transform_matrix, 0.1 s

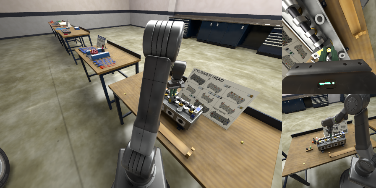R 485 -251 198, 0 0 -100, -19 98 0, 13. Base. Camera -84 -3 703, 75 -1 -66, -2 -100 0
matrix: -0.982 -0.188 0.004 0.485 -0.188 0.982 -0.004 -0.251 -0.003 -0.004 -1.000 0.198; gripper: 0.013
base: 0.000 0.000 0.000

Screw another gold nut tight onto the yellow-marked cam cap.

matrix: -0.958 0.287 0.000 0.485 0.287 0.958 -0.004 -0.250 -0.002 -0.004 -1.000 0.198; gripper: 0.000
